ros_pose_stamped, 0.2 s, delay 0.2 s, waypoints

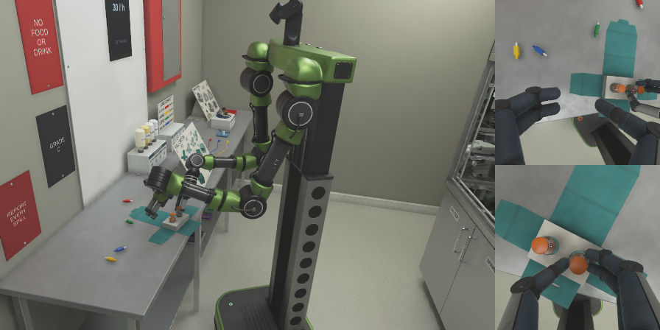R 432 -124 901, 32 -2 -95, -9 -100 -1, 22, tips 0 -20 145, 12 20 146, -12 20 146. L 535 33 1008, 22 -27 -94, -61 -79 9, 45, tips 0 32 129, 12 -30 131, -12 -30 131. Base. Camera 578 1271 1780, -28 -87 -41, -96 28 7
right_pose: {position: {x: 0.4321, y: -0.1239, z: 0.9009}, orientation: {x: 0.986, y: -0.047, z: 0.160, w: 0.004}}
right_gripper: {position: 0.0224}
right_thumb: {thumb_x: 0.0000, thumb_y: -0.0199, thumb_z: 0.1448}
right_index: {index_x: 0.0115, index_y: 0.0195, index_z: 0.1460}
right_middle: {middle_x: -0.0115, middle_y: 0.0198, middle_z: 0.1458}
left_pose: {position: {x: 0.5349, y: 0.0332, z: 1.0077}, orientation: {x: 0.935, y: -0.309, z: 0.148, w: 0.098}}
left_gripper: {position: 0.0446}
left_thumb: {thumb_x: 0.0000, thumb_y: 0.0316, thumb_z: 0.1294}
left_index: {index_x: 0.0115, index_y: -0.0301, index_z: 0.1305}
left_middle: {middle_x: -0.0115, middle_y: -0.0301, middle_z: 0.1305}
base: {forward: 0.0000, left: 0.0000, turn_left: 0.000}

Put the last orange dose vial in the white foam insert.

right_pose: {position: {x: 0.4321, y: -0.1239, z: 0.8969}, orientation: {x: 0.986, y: -0.051, z: 0.160, w: 0.008}}
right_gripper: {position: 0.0079}
right_thumb: {thumb_x: 0.0000, thumb_y: -0.0134, thumb_z: 0.1428}
right_index: {index_x: 0.0115, index_y: 0.0122, index_z: 0.1435}
right_middle: {middle_x: -0.0115, middle_y: 0.0147, middle_z: 0.1446}
left_pose: {position: {x: 0.5350, y: 0.0332, z: 1.0078}, orientation: {x: 0.936, y: -0.305, z: 0.148, w: 0.097}}
left_gripper: {position: 0.0450}
left_thumb: {thumb_x: 0.0000, thumb_y: 0.0316, thumb_z: 0.1293}
left_index: {index_x: 0.0115, index_y: -0.0302, index_z: 0.1304}
left_middle: {middle_x: -0.0115, middle_y: -0.0302, middle_z: 0.1304}
base: {forward: 0.0001, left: 0.0001, turn_left: -0.001}
